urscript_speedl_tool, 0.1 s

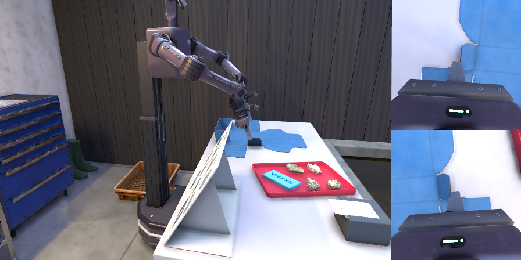R 287 469 1280, 37 92 -9, -22 -1 -98, 0. L 366 471 1655, 37 93 -6, -20 1 -98, 0. Base. Camera 1342, -1 31 95, 100 2 0

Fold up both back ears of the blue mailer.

speedl(in_tool([0.047, -0.068, -0.009, 0.25, -0.31, 0.11]), a=5) # right
rq_move(254) # right
speedl(in_tool([0.040, 0.080, -0.006, -0.25, -0.22, -0.07]), a=5) # left
rq_move(255) # left
set_base([0.000, 0.000, 0.00])
